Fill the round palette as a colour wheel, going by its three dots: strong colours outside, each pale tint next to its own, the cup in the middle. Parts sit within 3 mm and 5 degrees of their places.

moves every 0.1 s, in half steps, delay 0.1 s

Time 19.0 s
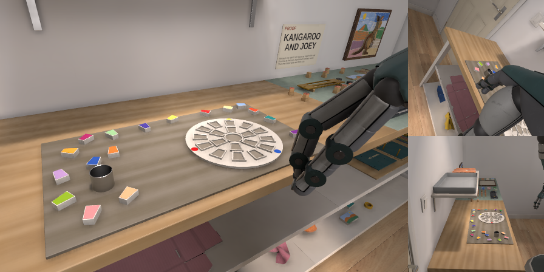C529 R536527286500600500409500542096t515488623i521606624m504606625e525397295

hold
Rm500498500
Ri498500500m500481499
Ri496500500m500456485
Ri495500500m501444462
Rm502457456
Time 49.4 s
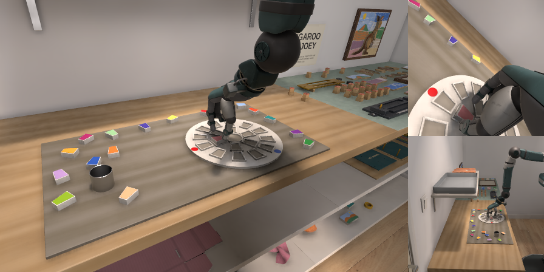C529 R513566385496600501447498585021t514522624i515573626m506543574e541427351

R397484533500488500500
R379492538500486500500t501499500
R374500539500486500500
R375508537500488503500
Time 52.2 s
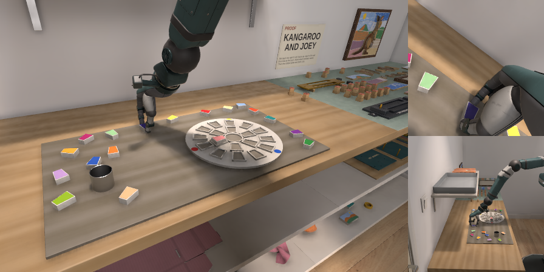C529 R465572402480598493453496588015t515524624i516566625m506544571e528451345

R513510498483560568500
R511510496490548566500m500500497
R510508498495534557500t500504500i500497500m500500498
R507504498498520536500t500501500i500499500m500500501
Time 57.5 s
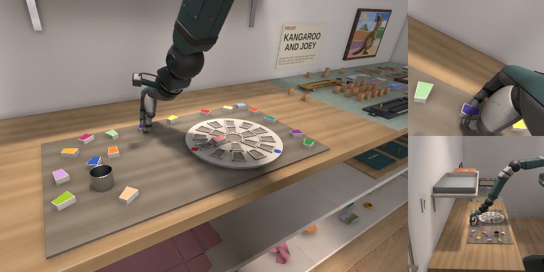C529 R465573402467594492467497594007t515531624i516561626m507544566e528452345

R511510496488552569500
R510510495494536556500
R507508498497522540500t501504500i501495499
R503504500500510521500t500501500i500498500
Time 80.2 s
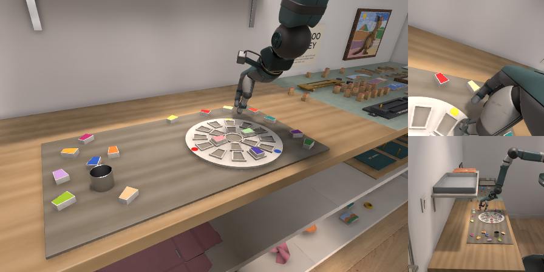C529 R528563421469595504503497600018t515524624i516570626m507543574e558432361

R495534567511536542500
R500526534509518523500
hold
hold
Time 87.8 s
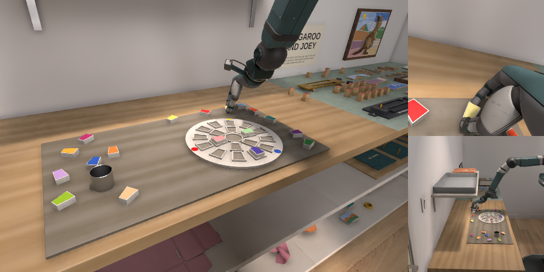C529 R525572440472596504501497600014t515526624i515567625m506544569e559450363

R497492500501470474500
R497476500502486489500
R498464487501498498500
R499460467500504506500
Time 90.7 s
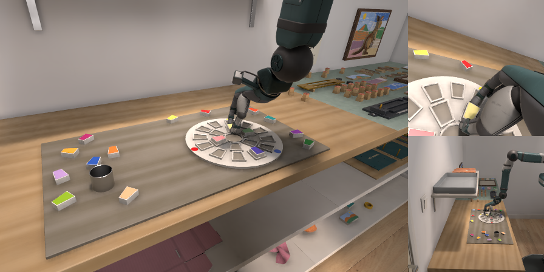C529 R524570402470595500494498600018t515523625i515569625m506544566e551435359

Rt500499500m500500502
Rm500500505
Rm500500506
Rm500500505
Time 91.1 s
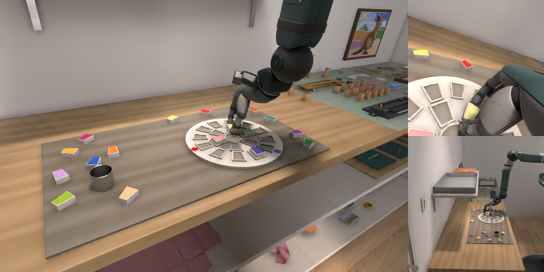C529 R524570402470595500494497600020t515522625i515572625m506543569e551435359

Rm500500502
Rm500500502
R500498500
R500488500
R501476498t500502500i500499500
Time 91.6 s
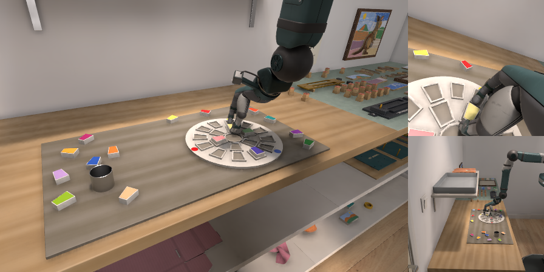C529 R524570402470595500494498600020t515522625i515572626m506543573e551435359

R511468496501494493500t501506499i501495499m500500499
R525468493503486484500t500502500i500499500m500500501
R550474482505472470500t500505499i500496499m500501500
R572482472508458457500t500499500i499500500m500501501
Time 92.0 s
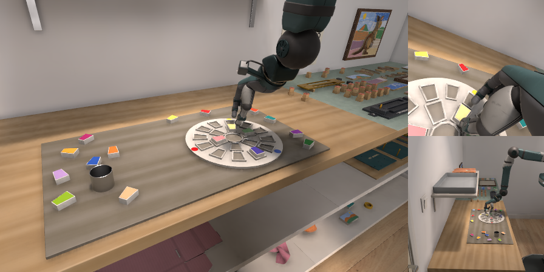C529 R527564400477597500486497599016t515525624i515570625m506543573e552428358

R590490464515448449500
R599498459522444447500m500500501
R603504457529444446500
R606510457534446445500t500499500
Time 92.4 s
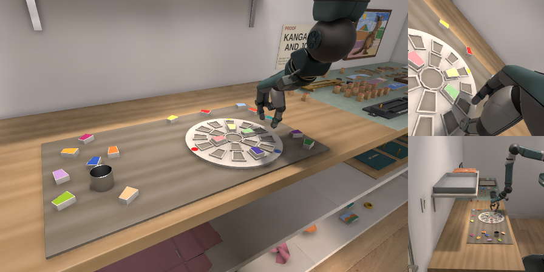C529 R547562393512599511450496587016t515525624i515569625m506544574e559422359

R601518458540452448500
R589524461545460451500
R565530471537474463500
R543532481527486475500
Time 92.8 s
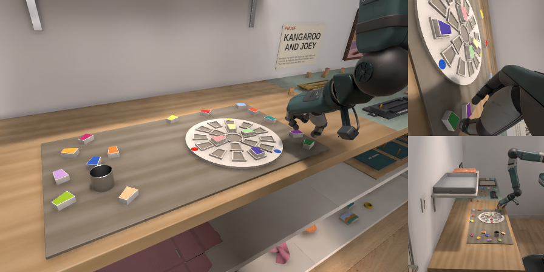C529 R567565386536582545424497565017t515524624i515569625m506543574e567432364

R522522493513494488500
hold
R503500500501500498500
hold
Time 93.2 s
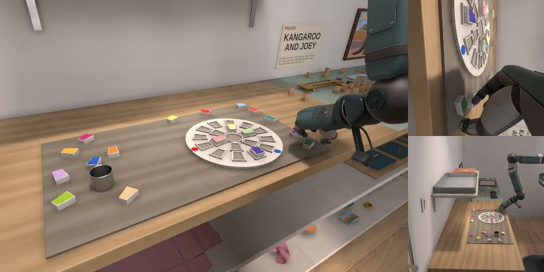C529 R571568384540574554421498561017t515524624i515569625m506543574e570442366

hold
R492504506500498500500
R484510512
R488516511500498500500
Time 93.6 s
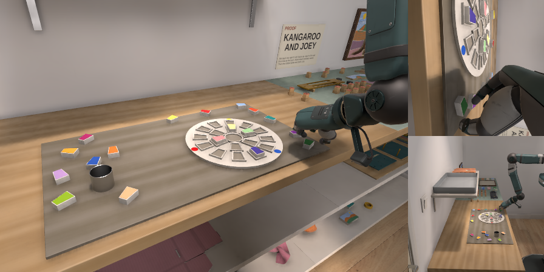C529 R571569385539574555421498561017t515524624i515569625m506543574e570443366

R495518503t500505500i500496500
R497514500
R498508499i500496500
R500504500t500504500i500496500
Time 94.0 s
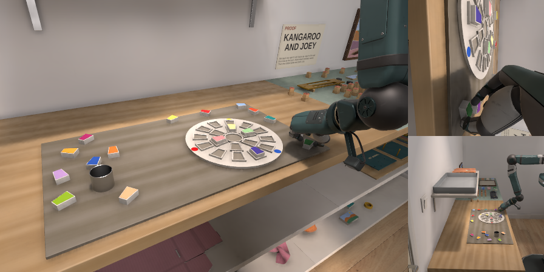C529 R569572386539574555420497560012t515528624i515566625m506543574e569446366

R500502500t500504500i501496500
Ri501496500
R500500500497502503500t500501500i500499500
R500498503485514514500t500503499i500497499m500500499
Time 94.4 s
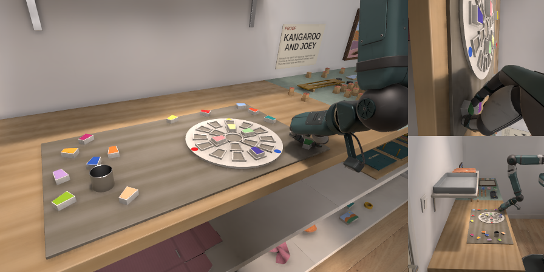C529 R569572386539574555420497560008t515531625i516564626m506544574e569446366

R502496507471530528500t500504499i500495499m500500497
R505494510460548542500t501505499i501494499
R506494511460562550500m500500497
R508496509465568552500t501505499m500500497
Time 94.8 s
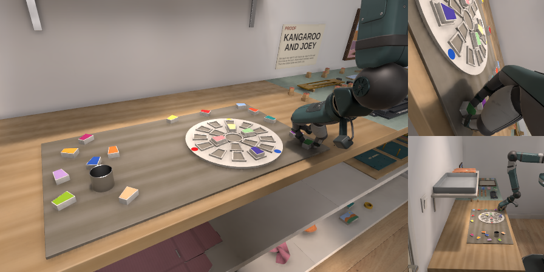C529 R570572387530591528439496579007t515531624i515563625m506544572e571438366

R508498507474570551500m500500497
R506500505482562545500m500500497
R505498504491550535500
R504484501496528520500m500500498
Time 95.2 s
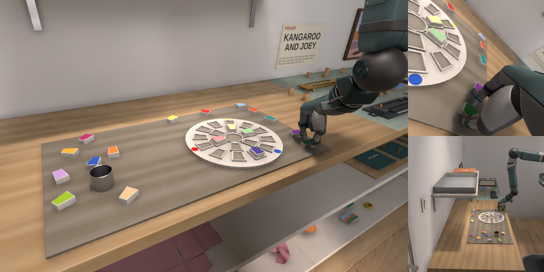C529 R570572387503600503482497598007t515531624i516562626m507544568e575432366

R500470500
R485464508501494498500
R464468517502484494500
R436476531504472490500
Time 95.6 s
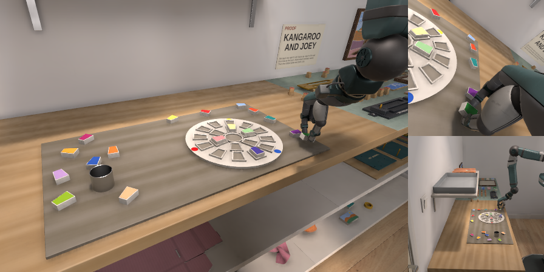C529 R568566388499600503487497599007t515531624i516562626m507544567e576427365

R414484541503462487500
R404490546505460485500
R405498545505462485500
R423510534504470490500
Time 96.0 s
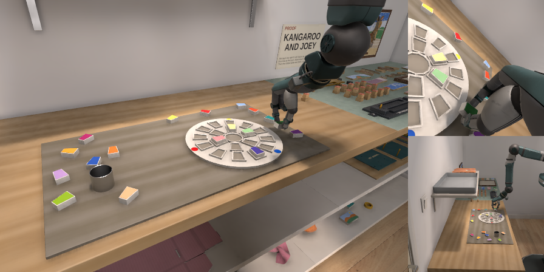C529 R551563397507600506462497592007t515531624i516562626m507544567e565424362

R446518522504480493500
R470514511503490497500
hold
hold
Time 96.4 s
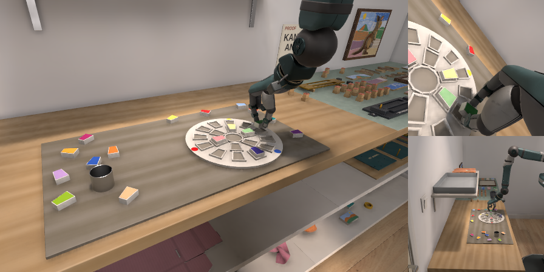C529 R542566401511599509450498587007t515531624i516562626m507544567e559427361

hold
R502506501499506504500
R503512503496510507500
R503514503498508506500
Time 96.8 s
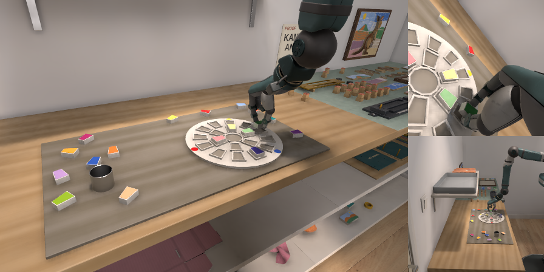C529 R542567401509599508453497588007t515531624i516562626m507544567e558428361

R502512501
R500512500
R500508500
R500504500
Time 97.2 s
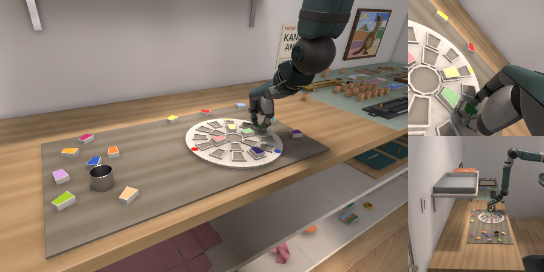C529 R542570402507599507455497589007t515531624i516562626m507544567e559430361

Rt501504499i500497499
Rt500501500i500499500
Rt500499500i500501500
Rt500497500i500503500
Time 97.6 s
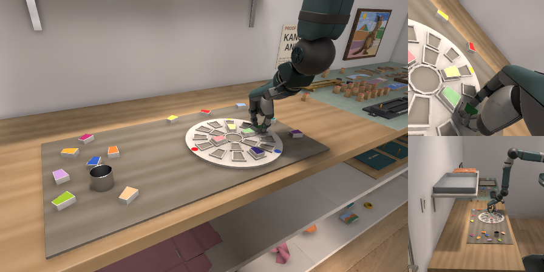C529 R542570402507599507455497589007t516531625i516563626m507544567e559431361

Rt500495500i500505500
Rt500493500i500507500m500500502
Rt500496500i500504500m500501504
hold
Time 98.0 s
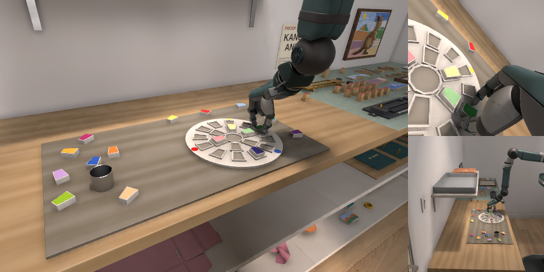C529 R542570402507599507455497589016t515525625i516569626m507544568e559431361

Rm500500505
hold
hold
R500488500m500500502
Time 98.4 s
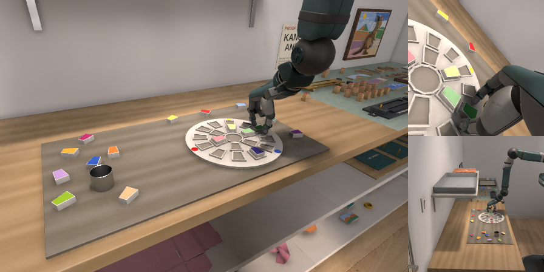C529 R542570402507599507455497589017t515524625i516569626m507544573e559431361

R504476498
R525470495498504499500
R555476492500508497500
R586488490501512496500
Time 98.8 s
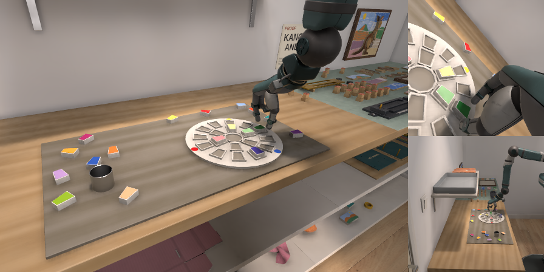C529 R545565401508599507457497590017t515524625i516569626m507544575e560427361

R602502486502514494500
R596514488502514494500
R574522491501512496500
R541518496
